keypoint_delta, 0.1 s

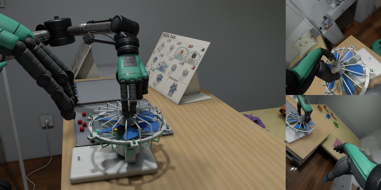R -150 120 274, 0 100 0, 92 0 40, 96, tips 15 -12 123, 21 106 124, 4 106 125, -13 107 122, -28 104 102. L -44 270 648, 0 100 1, -20 -1 98, 51, tips 15 -14 125, 24 -78 125, 7 -82 125, -10 -40 61, -21 -39 56. Base. Camera 442, 0 34 94, 100 1 0

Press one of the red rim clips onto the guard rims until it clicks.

R500500500t500500500i500500500r500500500 L499489500501501496500501504t500501500i500500500m500503500r500500504l500500502 B500500500
